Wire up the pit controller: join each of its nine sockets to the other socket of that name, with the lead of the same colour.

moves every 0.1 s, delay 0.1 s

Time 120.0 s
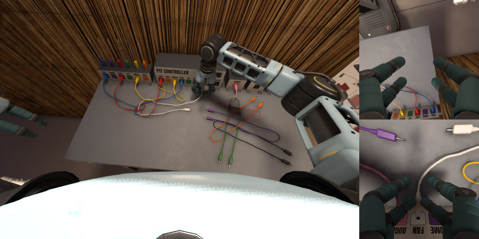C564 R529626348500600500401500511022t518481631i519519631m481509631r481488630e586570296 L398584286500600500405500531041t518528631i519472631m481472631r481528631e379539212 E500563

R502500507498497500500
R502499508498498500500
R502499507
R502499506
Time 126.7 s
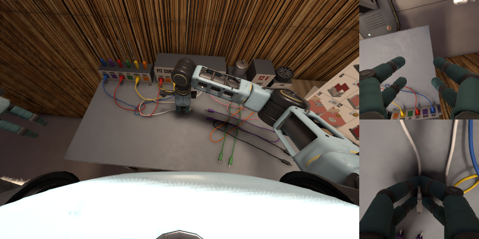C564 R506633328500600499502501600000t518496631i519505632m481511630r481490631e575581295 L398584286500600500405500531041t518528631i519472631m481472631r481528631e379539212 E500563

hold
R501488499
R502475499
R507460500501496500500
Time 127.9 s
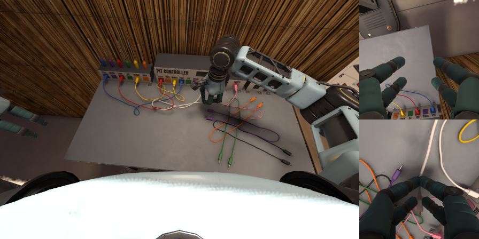C564 R536616329500600500463500593000t518496631i519505632m481511630r481490631e597572289 L398584286500600500405500531041t518528631i519472631m481472631r481528631e379539212 E500563

R565500502500474500500
R565500501500474499500
R565500501500473499500
R565499501500473499500
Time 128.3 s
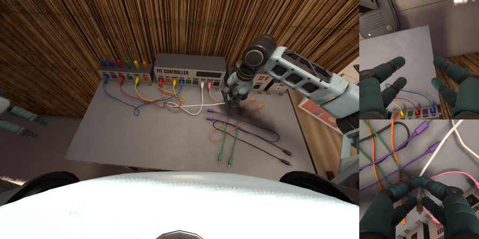C564 R559616330500600500436500576000t518496631i519505632m481511630r481490631e612568277 L398584286500600500405500531041t518528631i519472631m481472631r481528631e379539212 E500563

R565499502500474499500
R564500502500474500500
R564500502500475500500
R564500501500476499500
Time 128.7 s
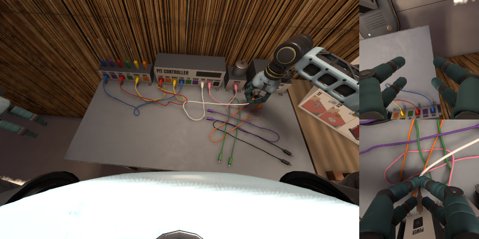C564 R583616330499600500414499551000t518496631i519505632m481511630r481490631e621563265 L398584286500600500405500531041t518528631i519472631m481472631r481528631e379539212 E500563

R565499501500477499500
R564500502500479499500
R563502503500481499500
R557510509500484499500
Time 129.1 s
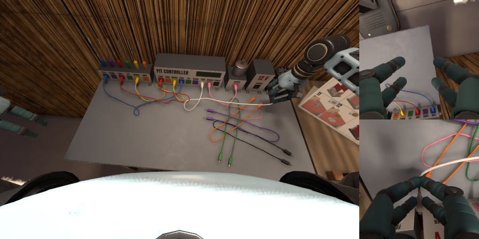C564 R606616331499600500403500525000t518496631i519505632m481511630r481490631e625559258 L398584286500600500405500531041t518528631i519472631m481472631r481528631e379539212 E500563

R548519514501487499500
R530525518501492499500e493507516
R515525516
R504516511
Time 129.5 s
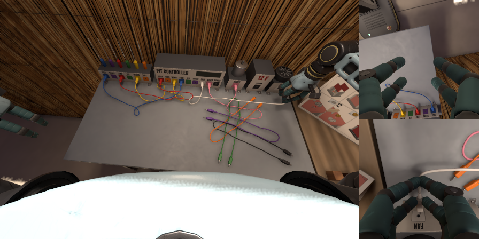C564 R622623336499600500401499511000t518497631i519505632m481511630r481490631e624560259 L398584286500600500405500531041t518528631i519472631m481472631r481528631e379539212 E500563

hold
hold
hold
hold
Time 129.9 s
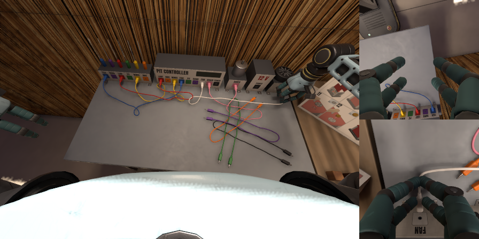C564 R623626338500600500401500511000t518497631i519505632m481511630r481490631e622561262 L398584286500600500405500531041t518528631i519472631m481472631r481528631e379539212 E500563

R500499500500499500500
hold
R500499501500500500500
R500500504
R500500506
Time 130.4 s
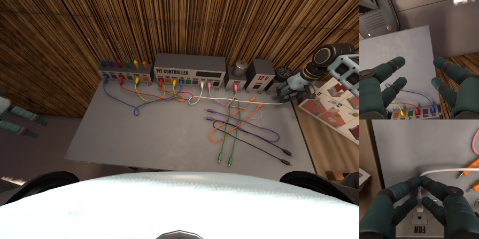C564 R623626339500600500401500510000t518497631i519505632m481511630r481490631e622561262 L398584286500600500405500531041t518528631i519472631m481472631r481528631e379539212 E500563

R501500507
R501500506
R501500506
R500499504
